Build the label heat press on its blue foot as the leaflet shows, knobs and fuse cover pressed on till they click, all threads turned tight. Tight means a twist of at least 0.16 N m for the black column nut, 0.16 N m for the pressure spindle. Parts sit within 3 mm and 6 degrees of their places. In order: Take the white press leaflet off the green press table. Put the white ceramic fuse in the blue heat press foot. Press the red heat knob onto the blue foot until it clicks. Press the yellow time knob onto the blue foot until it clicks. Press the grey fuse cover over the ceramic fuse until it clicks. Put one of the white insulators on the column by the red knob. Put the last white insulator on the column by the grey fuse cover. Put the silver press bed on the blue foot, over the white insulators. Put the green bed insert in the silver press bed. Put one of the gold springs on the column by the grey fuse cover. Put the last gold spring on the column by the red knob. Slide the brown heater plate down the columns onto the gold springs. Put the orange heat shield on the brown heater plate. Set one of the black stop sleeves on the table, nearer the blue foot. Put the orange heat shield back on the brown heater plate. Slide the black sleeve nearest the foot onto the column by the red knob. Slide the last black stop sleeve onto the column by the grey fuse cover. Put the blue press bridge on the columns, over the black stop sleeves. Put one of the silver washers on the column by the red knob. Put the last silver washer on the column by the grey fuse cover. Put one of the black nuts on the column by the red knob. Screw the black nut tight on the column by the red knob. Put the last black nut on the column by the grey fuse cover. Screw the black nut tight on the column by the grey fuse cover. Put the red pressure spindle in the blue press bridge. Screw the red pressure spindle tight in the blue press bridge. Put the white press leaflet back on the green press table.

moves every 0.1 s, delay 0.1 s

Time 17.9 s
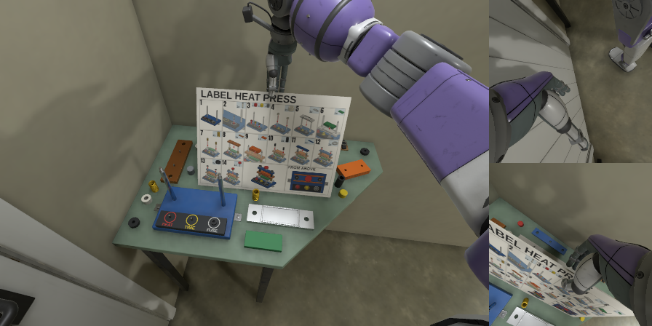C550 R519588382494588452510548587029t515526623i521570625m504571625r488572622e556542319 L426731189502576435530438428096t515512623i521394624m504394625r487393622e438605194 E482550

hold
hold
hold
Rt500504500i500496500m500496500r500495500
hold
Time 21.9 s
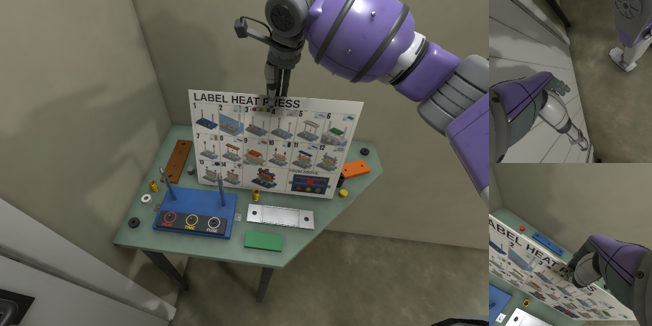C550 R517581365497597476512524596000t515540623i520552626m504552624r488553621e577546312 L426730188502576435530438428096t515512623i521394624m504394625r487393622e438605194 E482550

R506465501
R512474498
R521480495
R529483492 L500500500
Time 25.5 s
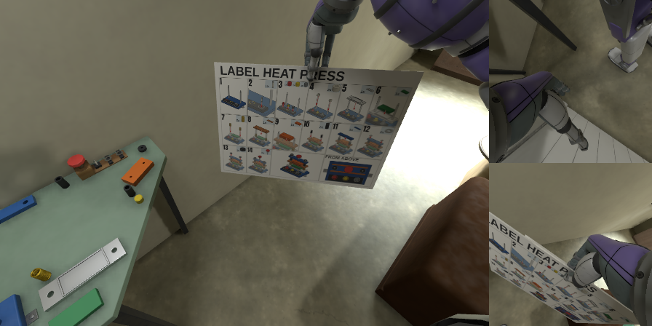C550 R535561360497597476512524596000t515540623i520552626m504552624r488551621e590538307 L426730188502576435530438428096t515512623i521394624m504394625r487393622e438605194 E482550

hold
hold
hold
hold
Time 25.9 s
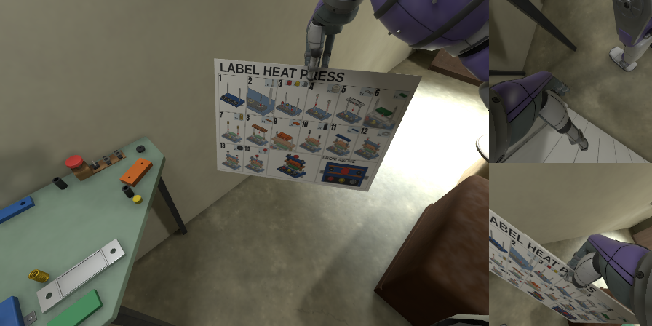C550 R535561360497597476512524596000t515540623i520552626m504552624r488552621e590538307 L426730188502576435530438428096t515512623i521394624m504394625r487393622e438605194 E482550

R500521496
R499544493
R500556491
R500554491
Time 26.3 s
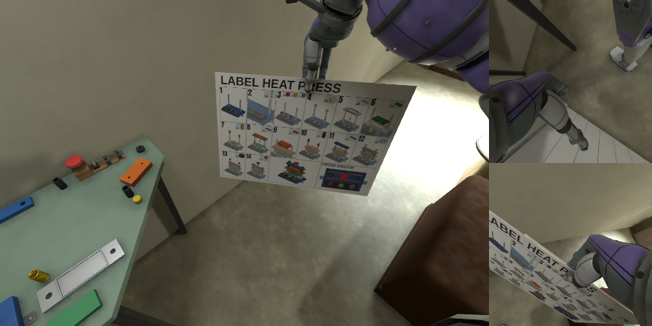C550 R535571358497597476512525596000t515540623i520552626m504552624r488552621e592541305 L426730188502576435530438428096t515512623i521394624m504394625r487393622e438605194 E482550

R500552491
R499553490
R499552491e505514491
R499553490e504514492
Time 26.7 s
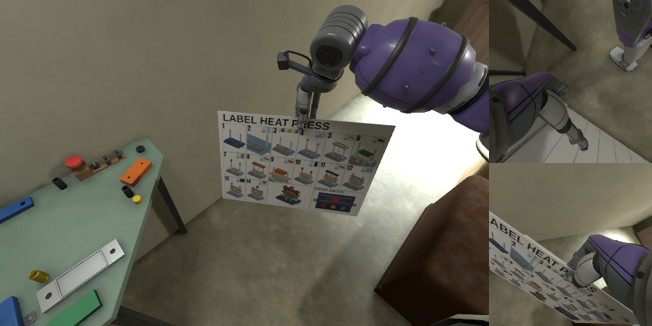C550 R535594355497597476512525596000t515540623i520552626m504552624r488552621e596550300 L426730188502576435530438428096t515512623i521394624m504394625r487393622e438605194 E482550

R499553490e502516492
R499553488e500518492
R499550487e499517492
R499551484e499518492
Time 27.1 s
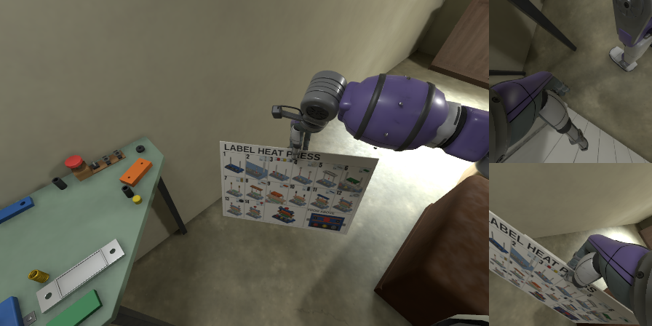C550 R534620349497597476512525596000t515540623i520552626m504552624r488552621e596558296 L426730188502576435530438428096t515512623i521394624m504394625r487393622e438605194 E482550

R499549480500501500500e498519491
R498548477500502500500t502528485i499478488m501494497e497519491
R498547475500503500500e496519490
R498547473500503500500e495520490
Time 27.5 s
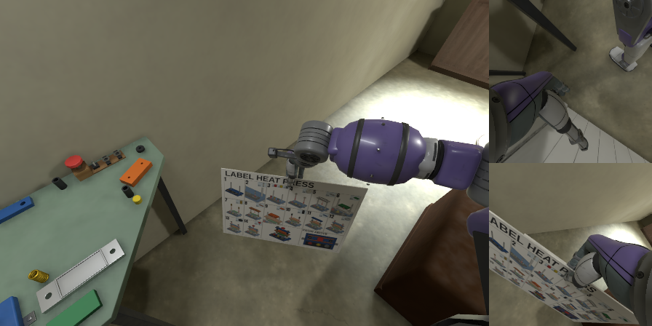C550 R533641341497597476514525596000t515540623i520552626m504552624r488552621e595567292 L426730188502576435530438428096t515512623i521394624m504394625r487393622e438605194 E482550

R498546472501503500500
R498546470500503500500
R498543471500503500500
R497545469500503500500
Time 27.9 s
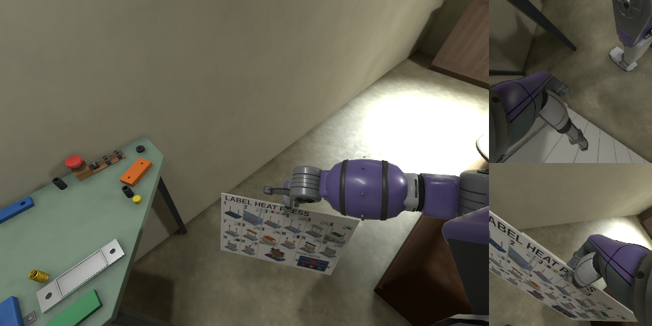C550 R532661329495597476518525595000t515540623i521552625m505552624r488552621e592576287 L426730188502576435530438428096t515512623i521394624m504394625r487393622e438605194 E482550

R497545470500503500500
R498545470500503500500e487522486
R498545470501503500500e485522486
R498545469501503500500e483523483
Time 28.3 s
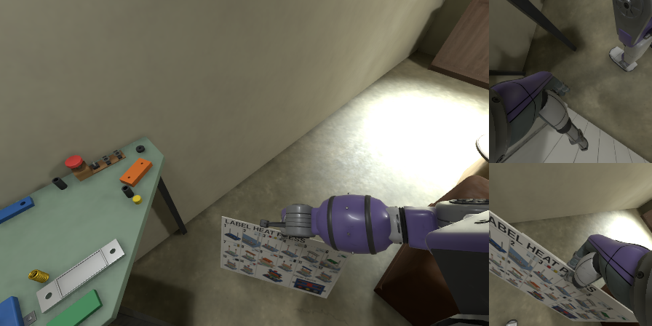C550 R531681316494597476522525594000t515540623i521552625m505552624r488552621e586586280 L426730188502576435530438428096t515512623i521394624m504394625r487393622e438605194 E482550

R498544470500503500500e482523482
R498540472e481521482
R498526482500501500500e487514488
R499508494e495505496
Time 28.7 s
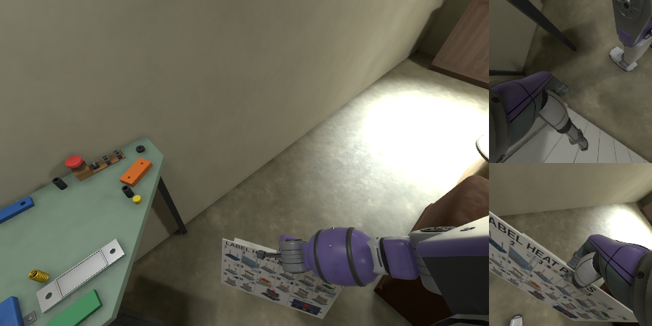C550 R531697305494597476525525594000t515540623i521552625m505552624r488552621e580593274 L426730188502576435530438428096t515512623i521394624m504394625r487393622e438605194 E482550

hold
hold
hold
hold
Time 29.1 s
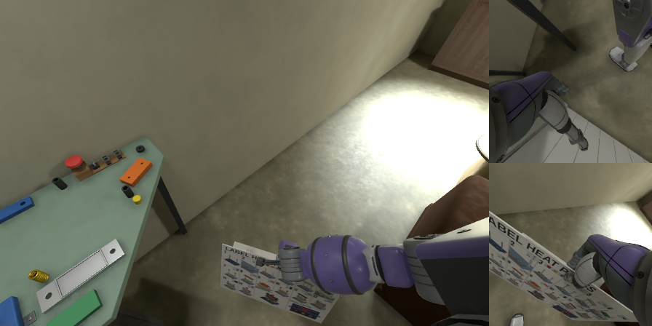C550 R530700303494597476525524594000t515540623i521552625m505552624r488552621e579595273 L426730188502576435530438428096t515512623i521394624m504394625r487393622e438605194 E482550

R500500499 L500501499
R501504498t502528487i498479490r501496498e502507494 L501504497e501504500
R501510497499500500500e503514490 L502508496499500500500e501508499
R501515496e503521489 L502513495e500513498
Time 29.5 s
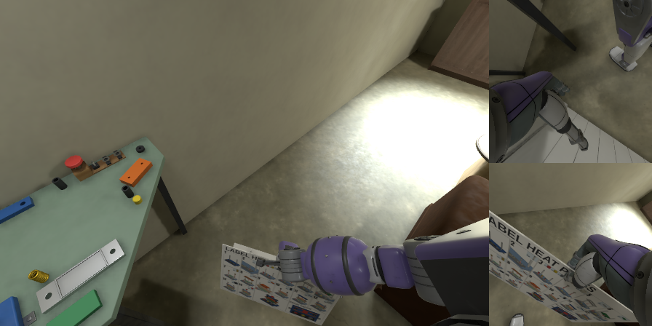C550 R531700301494597476526525593000t515540623i521552625m505552624r488552621e579597270 L427731186502576435530438428096t515512623i521394624m504394625r487393622e439606194 E482550

R500517498500500500500t502529486i497480490r500497498e504523491 L501517498500500500500e500517499
R501521498e503527491 L500521498e500521502
R500524500500500500500e501529491 L500525500500500500500e502525509
R500524501e499528491 L499526501e502526514
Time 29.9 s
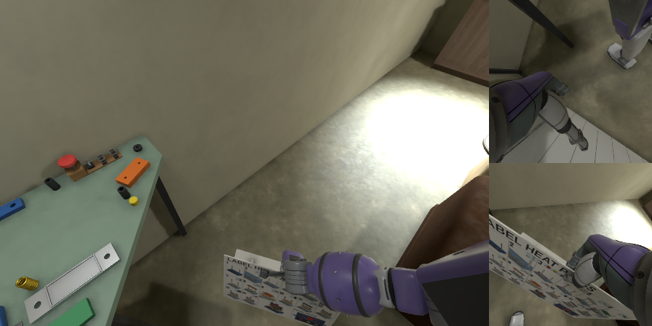C550 R533700294494597475526526593000t515540624i522552626m505552624r488552620e582599260 L429730179502575434530437429096t515512623i521394624m504394625r487393622e441605189 E482550

R500523500e500527492 L500524501e501524506
R500520502e501525494 L499522501e500522501
R499520501e501525494 L499521500e500521499
R499518501e501524495 L500520502e500520496
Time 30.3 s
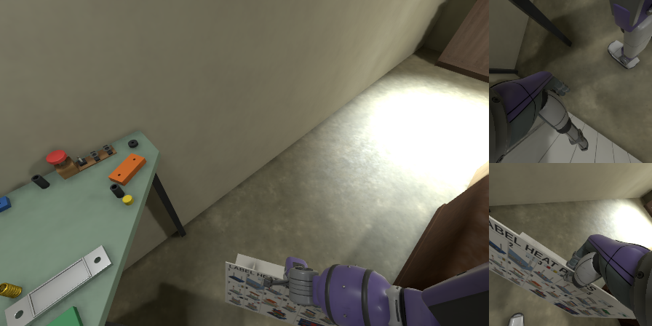C550 R535700290494597475526526593000t515540624i522552626m505552624r487552620e583598253 L430729174502575434530437429096t515512623i521394624m504394625r487393622e443604187 E482550

R500517501e501522495 L499520502e499519497
R500518501e501523495 L499520501e499520497
R500520501e499524494 L499521501e500521499
R500520502e498523494 L499521501e501521503
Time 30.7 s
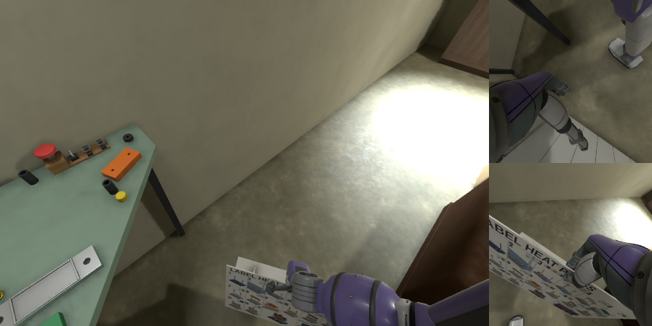C550 R536698286494597475526526593000t515540624i522552626m505552624r487552620e584598247 L431728171502575434530437429096t515512623i521394624m504394625r487393622e444603183 E482550

R500521500e498522495 L500522501e501521504
R499519501e499522495 L500520502e500520500
R499519502501500500500e498522494 L500521501e501521503
R499519501e498521494 L499521501501500500500e501521503
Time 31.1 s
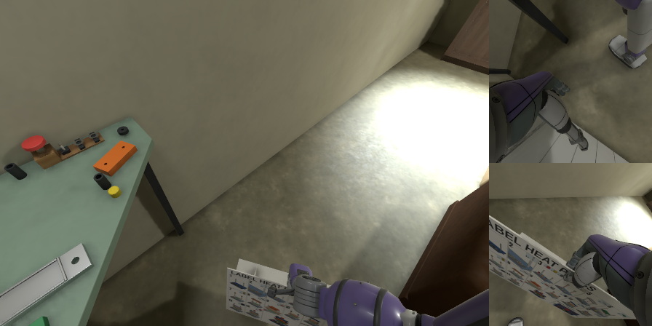C550 R536698285494597475526526593000t515540624i522552626m505552624r487552620e584600242 L432728169502575434530437429096t515512623i521394624m504394625r487393622e445603182 E482550

R500520501e498521495 L500521501e501521505
R500519501e498521495 L500520501e501520504
R500520500e497520494 L500521501e501521507
R500521500e497521494 L500522501e501522508
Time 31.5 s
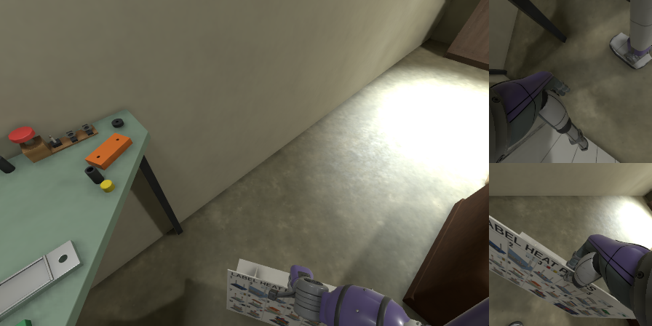C550 R537698283494597476526525593000t515540624i522552626m505552624r487552620e584599239 L432728168502576435530437428096t515512623i521394624m504394625r487393622e446602181 E482550

R500521500e497522494 L500522501e500522507
R500519501e497521494 L499521501e500521504
R499520500e497521494 L499521500e500521505
R500522501e495522493 L500522500e500523511
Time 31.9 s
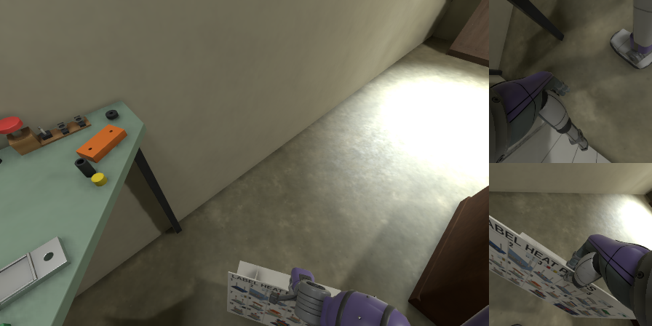C550 R537698282494597476526525593000t515540624i522552626m505552624r487552620e583599234 L433728167502576435530437428096t515512623i521394624m504394625r487393622e446603182 E482550

R500520501e495521493 L500521501e500522509
R500520501e495521493 L500521501e500522510
R500520501501500500500e495521492 L500521501e500522509
R500519500e495521491 L500520502e501519499
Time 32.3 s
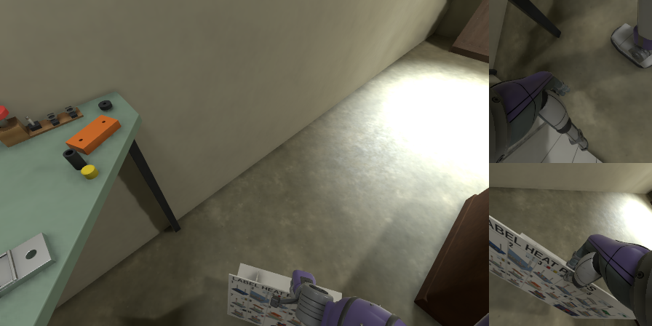C550 R538698280494597476526525593000t515540624i522552626m505552624r487552620e580601229 L434728165503576435530437428096t515512623i521394624m504394625r487393622e447604185 E482550

R499514501e497520490 L499516501e501514482
R499510501e496516490 L499511500e501510484
R499505501e493509490 L500506500501500500500e501506494
Re494503493 L500502501e500502502
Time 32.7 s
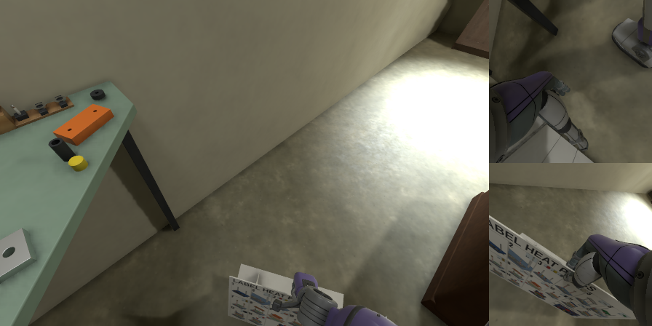C550 R538696278494597476526524594000t515540624i522552626m505552624r487552620e580599224 L434726163502576435530437428096t515512623i521394624m504394625r487393622e448601178 E482550

R500500500 Le500501502
hold
hold
hold
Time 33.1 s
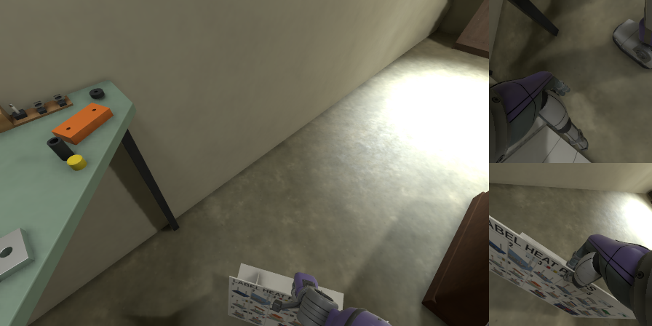C550 R538696278494597476526524594000t515540624i522552626m505552624r487552620e578599222 L434727163503576435531438428096t515512623i521394624m504394625r487393622e448601179 E482550

R500506501500496501500
R499513501501492501500
R500517500501493500500
R500519499500497500500
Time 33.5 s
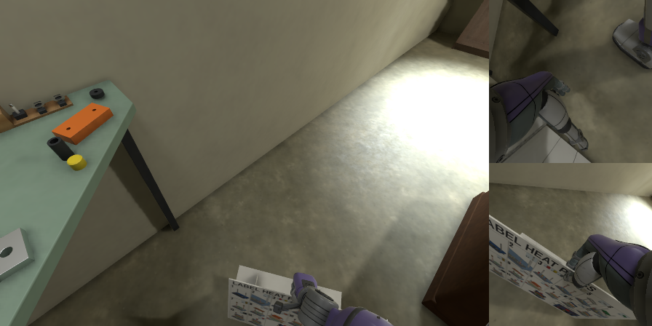C550 R538698278495597477520524595000t515540624i522552626m505552624r487552620e578600223 L434727163502576435530438428096t515512623i521394624m504394625r487393622e448601179 E482550

R499520500
R500519501499500500500
R502516510497500501500
R505513518494500501500
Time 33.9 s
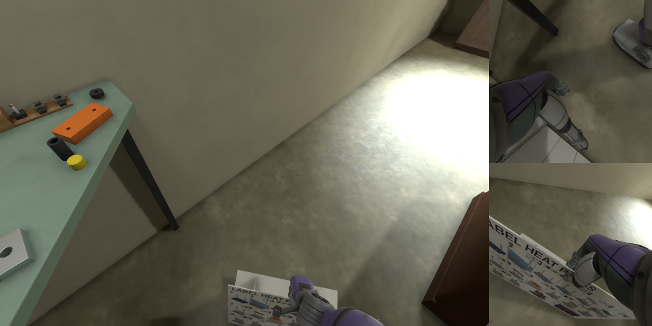C550 R538708279495597475517525595000t515540624i522552626m505552624r487552620e573602229 L434727163502576435530438428096t515512623i521394624m504394625r487393622e448601179 E482550

R507511525492500501500
R508511526491500501500
R508512526490500502500
R507512525491500502500
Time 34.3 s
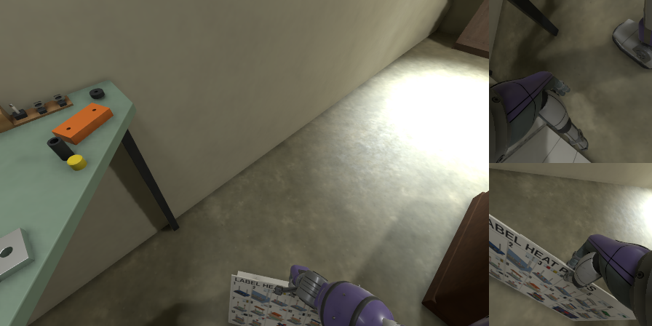C550 R541713289493593465517536592000t516540624i522552626m505552624r487552620e569603245 L434727163502576435530438428096t515512623i521394624m504394625r487393622e448601179 E482550

R506511521493500501500
R504508515495500501500
R502504509
R501503503499500500500t503530485m499496498r501498499
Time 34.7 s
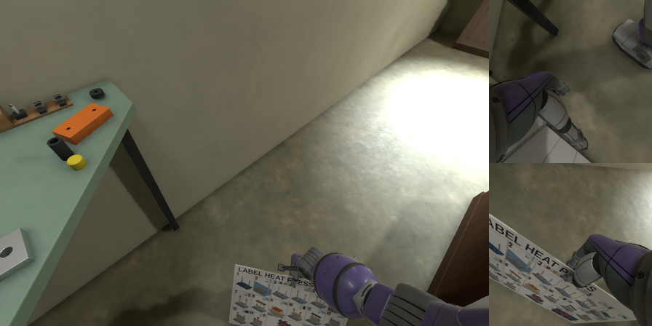C550 R543716296491589456516545588000t515539624i522550625m505551624r488551620e564602255 L434727163502576436530438428096t515512623i521394624m504394625r487393622e448601179 E482550

hold
hold
Rt502524489i498486493m500498499r500499500
Rt500508497i499495498m501499500
Rt500499500i501501500m500501500r500501500
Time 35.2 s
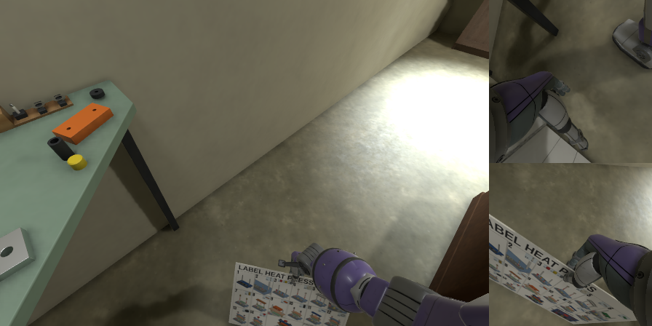C550 R543716297491589455516546587000t515538624i520550625m503551624r488551620e563602257 L434727163502576436530438428096t515512623i521394624m504394625r487393622e448601179 E482550

Ri502502500m500502500r500502500
Rt500500499i501503500m500503500r500503500
Rt500500499i500503500m500503500r500503500
Rt500497499i500508500m500506500r500506500
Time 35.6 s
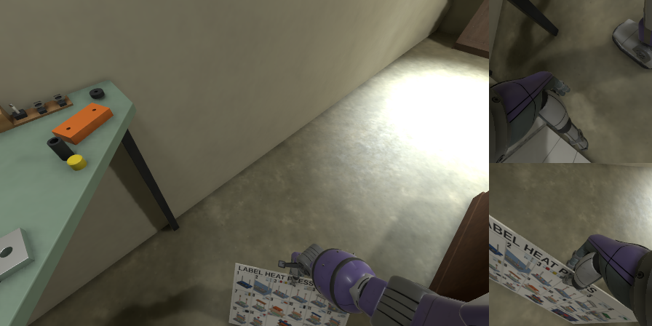C550 R543717297491589455516546587003t515534624i522552625m504553624r488553620e563602257 L434727163502576435530438428096t515512623i521394624m504394625r487393622e448601179 E482550

Rt500491500i500513501m500512501r500511501
Rt500485500i500518501m500516501r500513501
Rt500485500i499513501m500513501r500512501
Rt500495500i499507500r499509501
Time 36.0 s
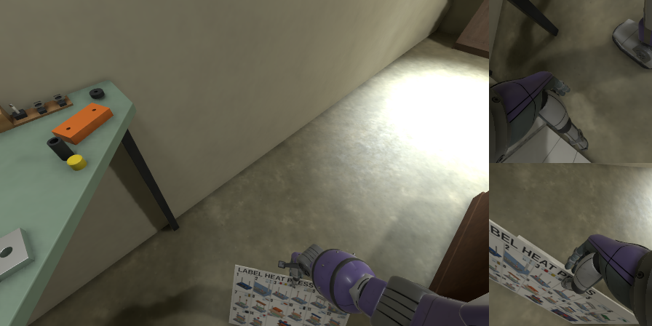C550 R543717297491589455516546587025t515525624i522565626m504565625r488564621e563602257 L434727163502576435530438428096t515512623i521394624m504394625r487393622e448601179 E482550

Rt500501500
Rt500504500
Rr500501500
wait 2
R500499500
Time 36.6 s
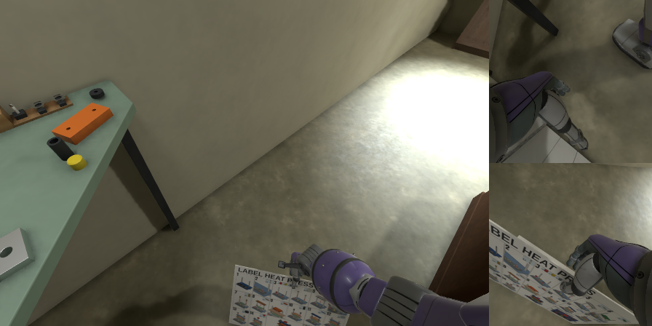C550 R543717297491589455516546588036t515521624i521572626m504572625r487573622e563602257 L434727163502576435530438428096t515512623i521394624m504394625r487393622e448601179 E482550

R501491503
R503482507
R504478509
R502480508
